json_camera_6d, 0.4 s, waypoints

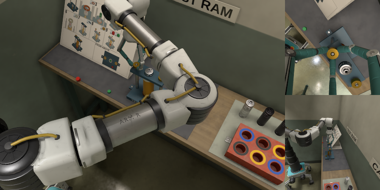R -24 -120 1010, 1 57 82, 99 11 -8, 23, tips 0 -17 198, 15 9 199, -15 10 198. Base. Camera 938, 0 -57 -82
{"arm": {"position": [-0.024, -0.120, 1.010], "rotation": [0.135, -0.813, 0.567, 0.991, 0.108, -0.081], "gripper": 0.023, "thumb": [0.000, -0.017, 0.198], "index": [0.015, 0.009, 0.199], "middle": [-0.015, 0.010, 0.198]}, "base": [0.000, 0.000, 0.000]}

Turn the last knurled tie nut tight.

{"arm": {"position": [-0.025, -0.121, 1.009], "rotation": [0.168, -0.809, 0.563, 0.986, 0.134, -0.103], "gripper": 0.024, "thumb": [0.000, -0.019, 0.198], "index": [0.016, 0.010, 0.199], "middle": [-0.017, 0.010, 0.199]}, "base": [0.000, 0.000, 0.000]}
